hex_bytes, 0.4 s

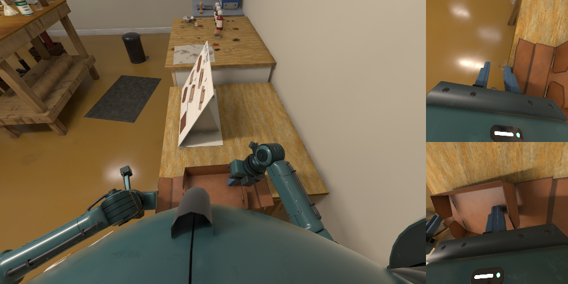R 65 590 302, -45 89 5, 89 44 9, 0. L -222 582 243, -8 87 48, 100 4 8, 30. Base. Head -5 50. Camera 605, 0 77 64, 100 0 0

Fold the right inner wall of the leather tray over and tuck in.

800800800800800800FED8308BB7D67B97FE7D7BA3800800800800800
